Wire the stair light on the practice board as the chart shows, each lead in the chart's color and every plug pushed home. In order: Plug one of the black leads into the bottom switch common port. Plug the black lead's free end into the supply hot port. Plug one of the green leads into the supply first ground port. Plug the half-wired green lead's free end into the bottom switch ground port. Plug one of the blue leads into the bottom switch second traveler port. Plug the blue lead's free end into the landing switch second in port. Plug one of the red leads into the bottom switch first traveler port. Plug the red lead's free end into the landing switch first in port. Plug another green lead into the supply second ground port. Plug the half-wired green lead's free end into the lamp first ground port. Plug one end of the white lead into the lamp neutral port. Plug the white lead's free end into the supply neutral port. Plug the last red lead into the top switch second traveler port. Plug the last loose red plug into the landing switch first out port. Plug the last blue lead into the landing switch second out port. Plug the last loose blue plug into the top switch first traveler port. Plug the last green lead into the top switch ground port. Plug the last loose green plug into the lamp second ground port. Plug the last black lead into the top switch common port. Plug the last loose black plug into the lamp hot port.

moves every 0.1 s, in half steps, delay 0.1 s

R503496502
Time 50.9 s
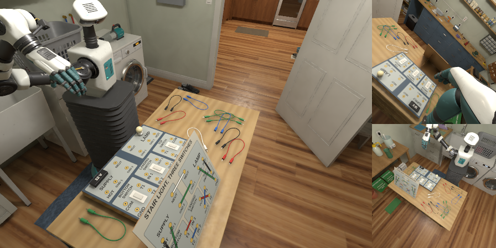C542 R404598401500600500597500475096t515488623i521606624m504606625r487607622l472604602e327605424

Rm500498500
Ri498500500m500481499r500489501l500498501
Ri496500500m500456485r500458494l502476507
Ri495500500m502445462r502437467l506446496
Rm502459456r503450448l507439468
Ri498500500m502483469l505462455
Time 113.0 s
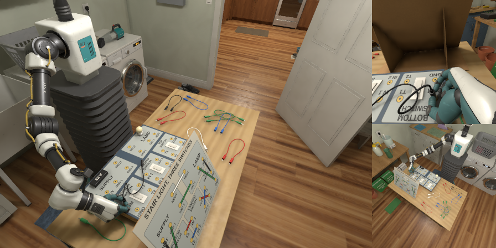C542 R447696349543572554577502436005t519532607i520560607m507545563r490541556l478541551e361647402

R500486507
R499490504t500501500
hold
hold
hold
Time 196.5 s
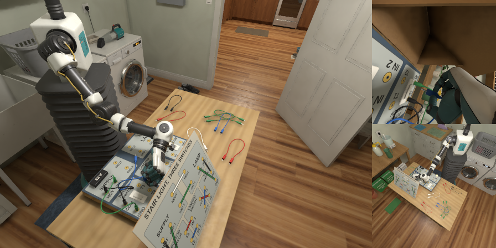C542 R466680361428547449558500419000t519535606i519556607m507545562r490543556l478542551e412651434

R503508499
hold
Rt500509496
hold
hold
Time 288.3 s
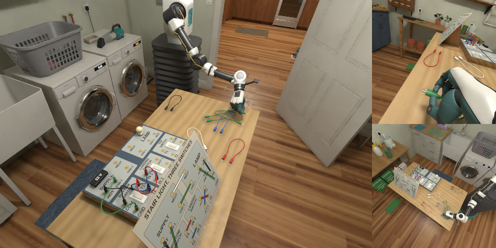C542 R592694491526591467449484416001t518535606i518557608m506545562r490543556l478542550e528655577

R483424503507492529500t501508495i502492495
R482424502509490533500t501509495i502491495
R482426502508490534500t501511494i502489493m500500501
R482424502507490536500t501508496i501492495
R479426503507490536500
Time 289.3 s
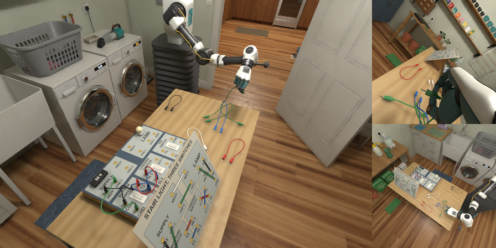C542 R581656490473594479479473406001t519535606i519556608m506546563r490543556l478542550e538641570

R481430504508490534500
R479430503508490534500
R478430504508490534500
R479430505508490534500
R479430505508490534500
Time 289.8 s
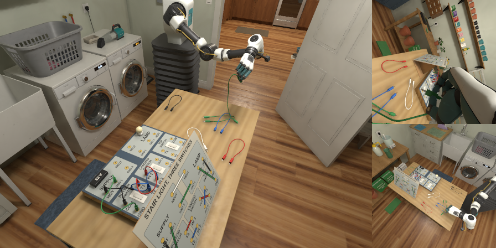C542 R575637491446582481497476403001t519535606i519556608m506546563r490543556l478542550e542633568

R481430504508490534500
R481434504506492533500
R482444505505492528500
R485458504503494521500
R488466504501496516500
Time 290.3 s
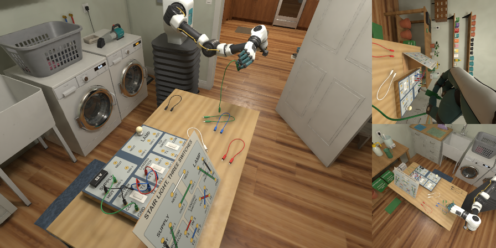C542 R569620491425564481511484402001t519535606i519556608m506546563r490543556l478542550e545626566

R493478503503498509500
R496488502502498504500
hold
hold
hold
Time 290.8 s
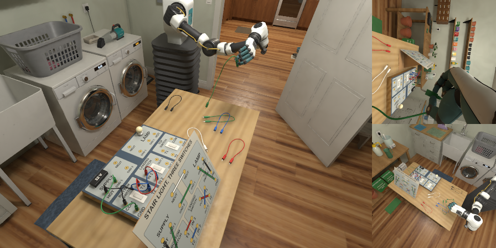C542 R568615491421558480515486402001t519535606i519556608m506546563r490543556l478542550e546625566

hold
hold
hold
hold
hold
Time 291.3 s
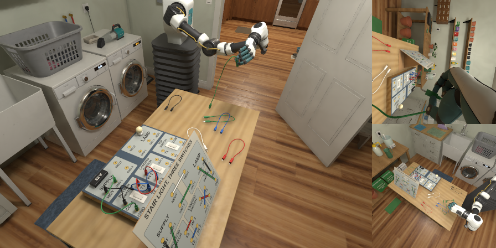C542 R568615491421558480515486402001t519535606i519556608m506546563r490543556l478542550e546625566

hold
hold
hold
hold
hold
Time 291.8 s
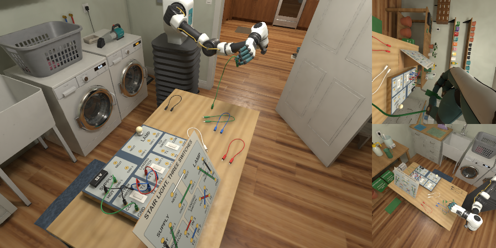C542 R568615491421558480515486402001t519535606i519556608m506546563r490543556l478542550e546625566

hold
hold
hold
hold
hold
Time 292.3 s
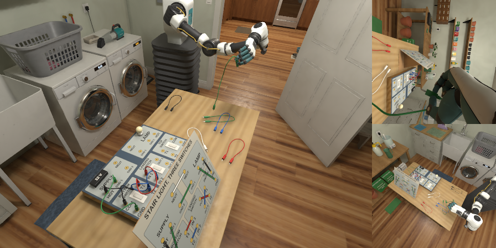C542 R568615491421558480515486402001t519535606i519556608m506546563r490543556l478542550e546625566

hold
hold
hold
hold
hold
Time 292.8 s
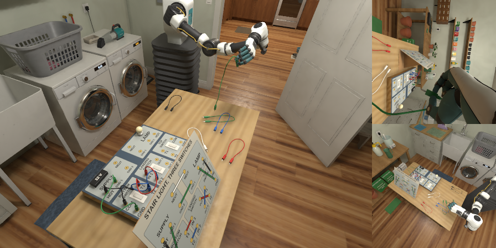C542 R568615491421558480515486402001t519535606i519556608m506546563r490543556l478542550e546625566

hold
hold
hold
hold
hold
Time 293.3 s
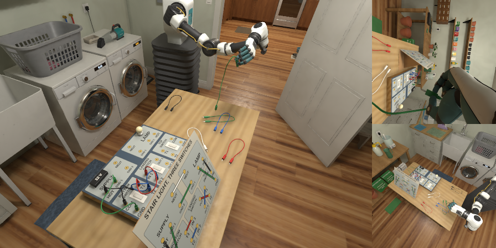C542 R568615491421558480515486402001t519535606i519556608m506546563r490543556l478542550e546625566

hold
hold
Ri501493496
hold
hold
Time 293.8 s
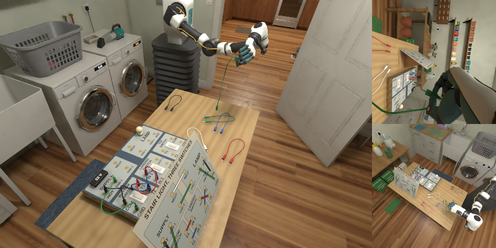C542 R568615491421558480515486402001t519535606i519556608m506546563r490543556l478542550e546625566

R501496503501496498500
R502496501504490498500
R504494501505484496500
R506494499506480495500
R510492500507474493500
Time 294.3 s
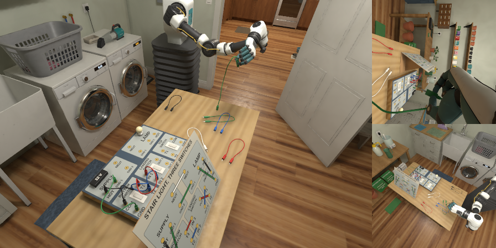C542 R569615490424560476522488403001t519535606i518556608m506546563r490543556l478542550e545626566

R514490500507468493500
R518486502507460493500
R521482505507454493500
R525476510505448493500t501511494i502491495
R528474512501444491500t501512493i502489494
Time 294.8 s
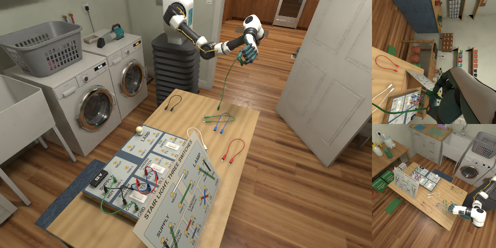C542 R574613489438566458551493414001t519535606i518556608m506546563r490543556l478542550e542631566

R529468518497442493500t502514492i503488493
R530464523495444494500t502516490i503486491
R528462526492446494500t502518489i504484490
R525464527489452495500i504484489
R524466526489458495500
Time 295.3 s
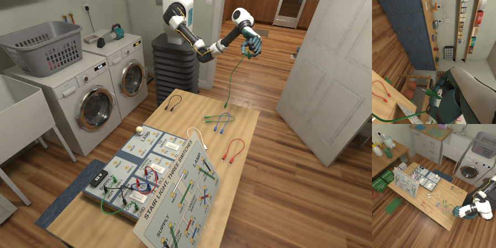C542 R583606492471567432586487451001t519535606i518556608m506546563r490543556l478542550e538636564

R520470524491464496500
R514472522489470498500
R513476521491476499500t501516490i503485491
R509480518492482497500t501512493i502489494m500500499r500500499
R505484513495488497500t500508495i501493496
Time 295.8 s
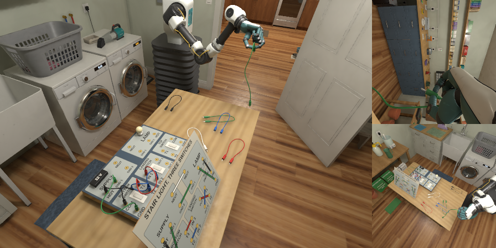C542 R589599497497560420597482482001t519535606i518556608m506546563r490543556l478542550e534638562

R502490508
R499494504500498500500
hold
hold
hold
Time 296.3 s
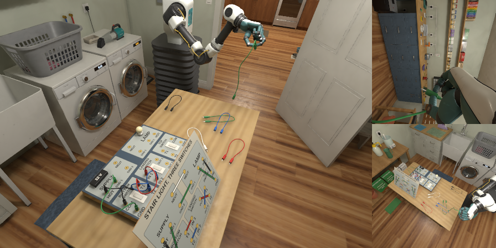C542 R591597499502559419597481488001t519535606i518557608m506545562r490543555l478542550e533638562

B498499499
B492497497
B482493495
R489494505498500499500 B473490492
R485492504 B464487489
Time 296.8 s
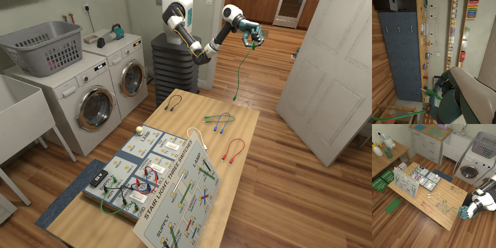C542 R587597498501559419597481487001t519535606i518556608m506545562r490543555l478542550e528638561

B457484486
B453482485
B451482484
B451483484
B452483485
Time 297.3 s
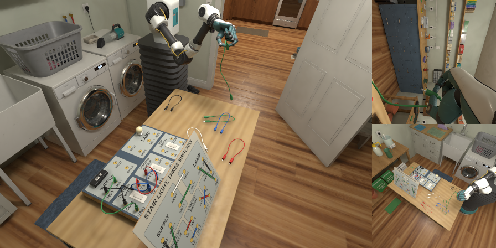C542 R551597494497558419596480483001t519535605i518556608m506545562r490543555l478542550e499638560

B457484486
B464486488
B471489491
B480493494
B491497497
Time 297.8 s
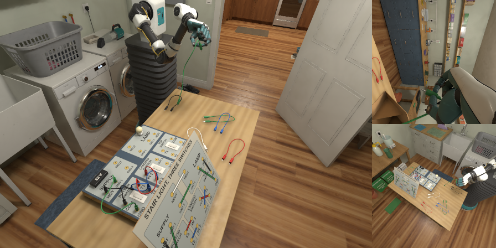C542 R520597492494558419595480478001t519535605i518557608m506545562r490543555l478542550e472638561

B498497499
B499493499
B498486497
B497479495
B496473494
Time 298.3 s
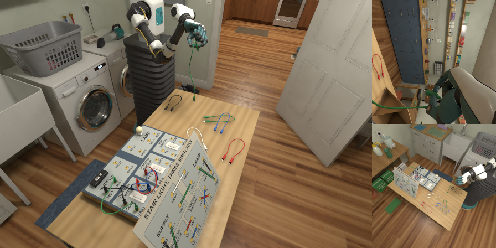C542 R518597490492558419595481477001t519535605i518557608m506545562r490543555l478542550e466638558

B494469493
B493464492
B493460491
B493457490
B492456490
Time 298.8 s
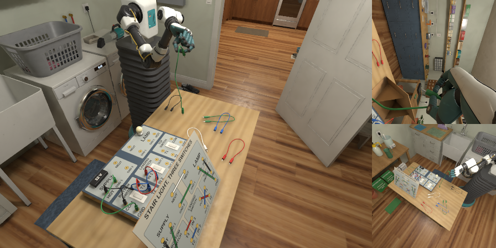C542 R500597473490558419595480474001t519535605i518557608m506545562r490543555l478542550e452638543

B492454490
B492454489
B492456489
B492458490
B493461492
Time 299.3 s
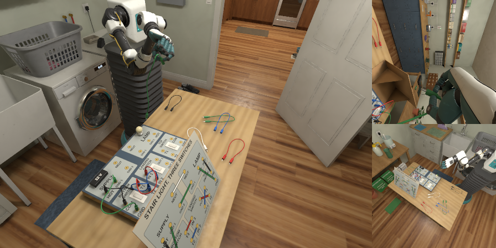C542 R477597450487558420594480471001t519535605i518557608m506545562r490543555l478542550e433638523

B494464492
B494469493
B495474494
B497480495
B498487497
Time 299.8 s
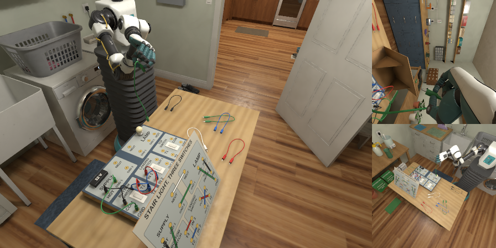C542 R460597435485558420593480468001t519535605i518557608m506545562r490543555l478542550e418638509

B499493499
B502494498
B507487494
B514474490
B521462485
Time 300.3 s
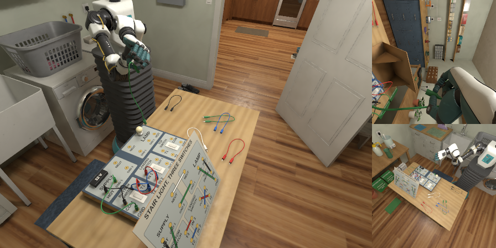C542 R456596431484558420592480467001t519535605i518557608m506545562r490543555l478542550e414638503

B525454482
B527449480
B527448480
B525452481
B522459483
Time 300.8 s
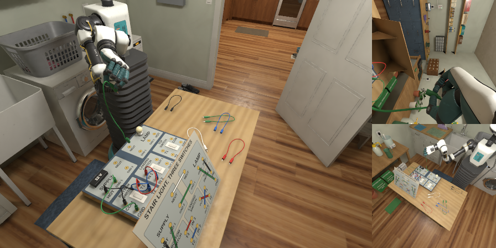C542 R440598396478559422590481461001t519535605i518557608m506545562r490543555l478542550e403638474

B516471488
B509483493
hold
hold
hold
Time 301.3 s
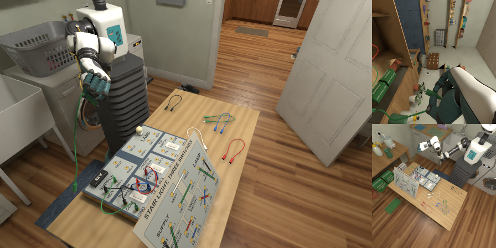C542 R431597380475558423588480457001t519535605i518557608m506545562r490543555l478542550e399638459

hold
hold
hold
hold
hold
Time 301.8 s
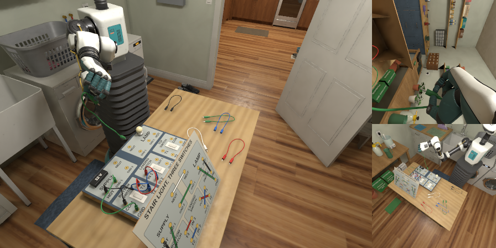C542 R431597380475558423588480457001t519535605i518557608m506545562r490543555l478542550e397638459

hold
R501494506t501508497i502492496m500500501r500500501
hold
R499498502500498500500
R504500505501494503500
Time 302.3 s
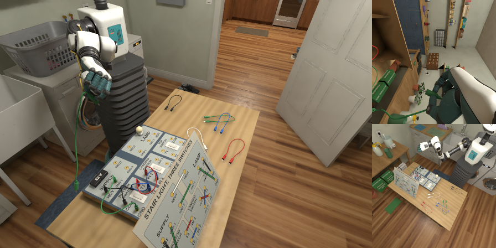C542 R431597381475558422588480457001t519535606i519557608m506545563r490543556l478542550e398638459

R513504509501488503500
R521506515499482504500
R526508518499476504500
R532510524498470506500
R537514528500464507500
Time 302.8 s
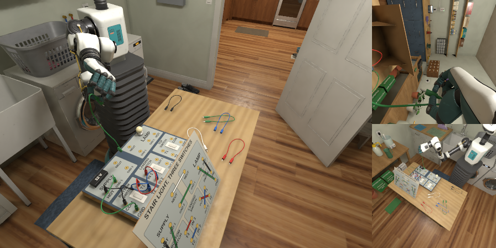C542 R436599383484558420594483469001t519535606i520557608m506546563r490543556l478542550e396640459

R541516533499460509500t501510494i501490494
R545518540497454508500t501512493i501488493
R551518549497446508500t501514492i502487491
R553520558497442508500t501515491i501485490
R551518567495440507500t502517490i501483488
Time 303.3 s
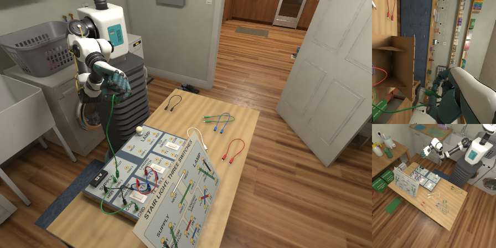C542 R448604392512556418599491508001t519535606i521557609m506546563r490543556l478542550e390643459

R548518574494440505500t502518489i503483488
R542514580493440503500
R538514582493440500500
R532512580494444498500
R527514577496448499500
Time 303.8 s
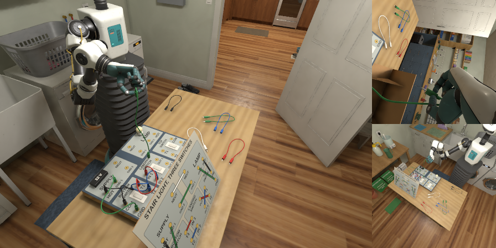C542 R462609411551552431581497558001t519535606i519556608m506546563r490543556l478542550e381645458

R520514570496454499500
R516516562497460498500
R512516554498468496500
R505516542498474496500
R499518526497480498500t502517490i504484490
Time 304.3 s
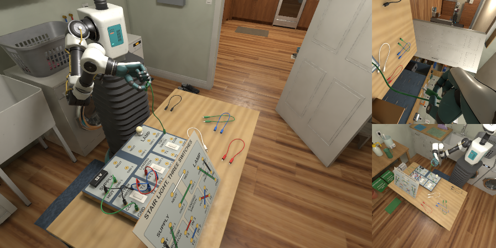C542 R467614429575548454552499585001t519535606i519556608m506546563r490543556l478542550e376646458

R492518509498484499500t501512493i503488493m500500499r500501499
R482520490t500508496i501492496
R475522476500496500500t500507496
R473524465
R469526457
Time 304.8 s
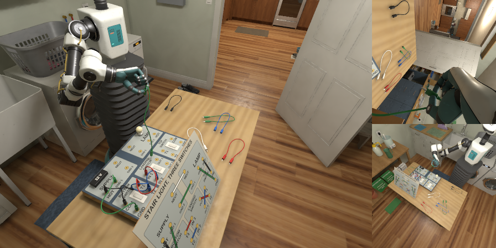C542 R464620430580547463542500591001t519535606i518556608m506545562r490544555l478542550e365645457

R465530449
R462536445
R460540441
R459546440
R459552440
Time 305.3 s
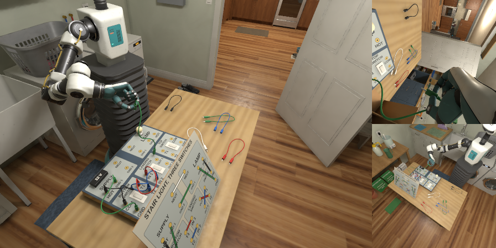C542 R455630415580547463542500591001t519535606i518556608m506545562r490544555l478542550e352639454

R462558445
R466566450
R471572458
R473578465
R479580471
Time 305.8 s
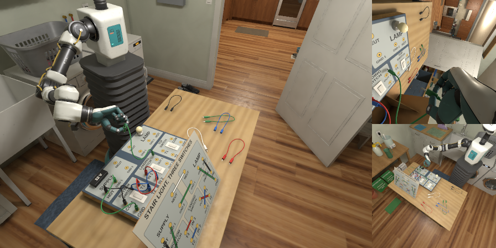C542 R445648400580547463542500591001t519535606i518556608m506545562r490544555l478542550e348638454

R484580474
R489576480t500510495i502491495m500500501r500499500
R492568487t501512493i503489493
R496562492
R499552494t500510495i499490494
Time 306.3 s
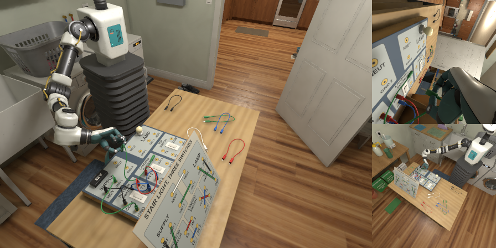C542 R441669393580547463542500591001t519535606i521556608m506545563r490543556l478542550e354642456

R499542497t502509495i494492495
R501532498
R502524501i499493496
R503514502
R502506504
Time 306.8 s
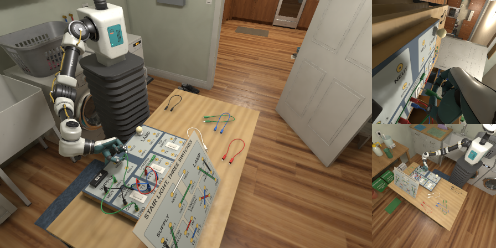C542 R441681391580547463542500591001t519535606i520556608m506545563r490543556l478542550e360644457

R502500504
hold
hold
R507514497493498503500
R514532490489498505500
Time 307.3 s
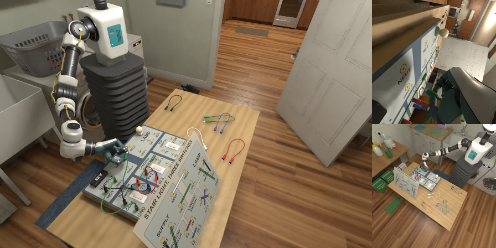C542 R442682391580547463542500591001t519535606i518556608m506545563r490543556l478542550e361645457

R515534493492498504500
R508524498
R501512503
hold
hold
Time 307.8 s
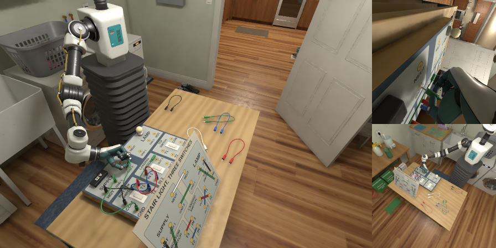C542 R444690389580547462540506591001t519535606i518556608m506545563r490543556l478542550e369644456

hold
hold
hold
Rt501508496i501494497
R501496503t501507496
R501500503
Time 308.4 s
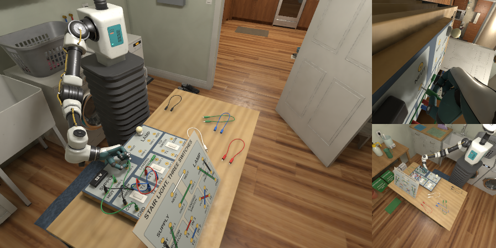C542 R444690389580547462540506591001t519535606i518556608m506545563r490543556l478542550e369644456

R499502504i501495497
R499500504t501506497
R499500504
hold
hold
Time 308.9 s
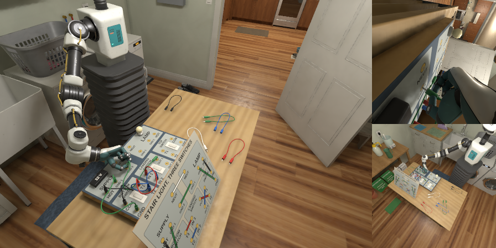C542 R444691389580547462540506591001t519535606i518557608m506545563r490543556l478542550e370644456

Rt501507497i501493497
Rt501506497i501495497
hold
Rt501507497i501493497
Ri501494497
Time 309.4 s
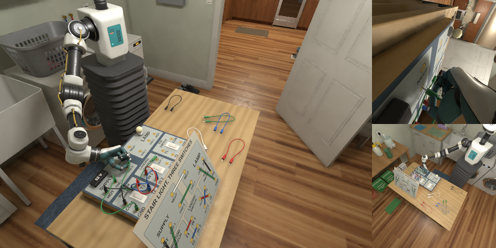C542 R444691389580547462540506591001t519535606i518557608m506545563r490543556l478542550e370644456

hold
Rt501509496i501492496
R497496505501500503500t501510495i502491495
R494494505501500506500t501509495
R493496507503500507500t501506497i501495497
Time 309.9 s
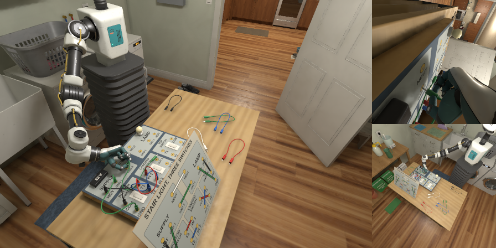C542 R444691389579548462540506591001t519535606i519557608m506545563r490543556l478542550e369644456

R493496507503500507500
R491498506503500507500i501494497
R491500506503500507500t501508496i501492496
R494498505t502509495i502491495
Rt501510494i502490494
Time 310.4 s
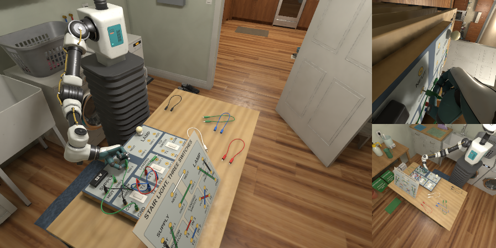C542 R442692390576554463540506591001t519535606i518557608m506545563r490543556l478542550e368645457

Rt502512493i503488493
Rt502513493i503487492
Rt502515492i502485490l500500501
R497504501t502518489i501480486
R499506504500500500500t503515491i504485490
